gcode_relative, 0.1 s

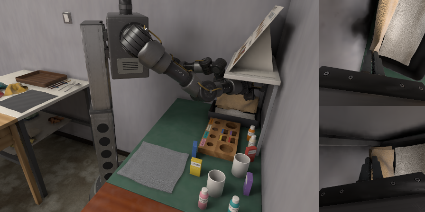R 797 -89 143, 69 35 -63, -29 -67 -69, 5. L 648 21 145, 39 23 -89, -49 -77 -41, 4. Base. Camera -22 -1111 668, 19 87 -45, 98 -21 1

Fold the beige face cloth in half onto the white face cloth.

T1 G91 G1 X0.0 Y0.0 Z0.0 A0.0 B0.0 C0.0 S6.9
T2 G91 G1 X0.0 Y0.0 Z0.0 A0.0 B0.0 C0.0 S0.0
